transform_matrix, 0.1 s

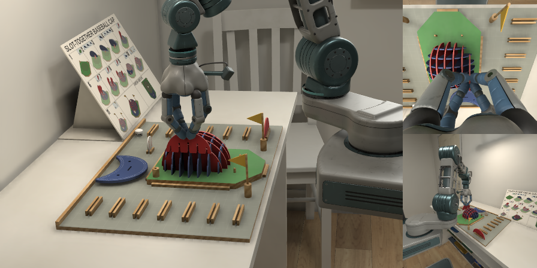R 458 150 892, 0 0 -100, 55 83 0, 6, tips 0 -13 156, 12 0 157, 0 12 157, -13 0 156. Base. Camera -162 1407 1426, 39 -84 -36, -91 -41 -5
matrix: -0.832 0.554 -0.003 0.458 0.554 0.832 0.002 0.150 0.004 0.000 -1.000 0.892; gripper: 0.006; thumb: 0.000 -0.013 0.156; index: 0.012 0.000 0.157; middle: 0.000 0.012 0.157; ring: -0.013 0.000 0.156
base: 0.000 0.000 0.000

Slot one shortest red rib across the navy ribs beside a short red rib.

matrix: -0.837 0.547 -0.003 0.457 0.547 0.837 0.002 0.149 0.004 0.000 -1.000 0.888; gripper: 0.000; thumb: 0.000 -0.006 0.153; index: 0.002 -0.001 0.152; middle: 0.000 0.001 0.151; ring: -0.003 -0.001 0.151
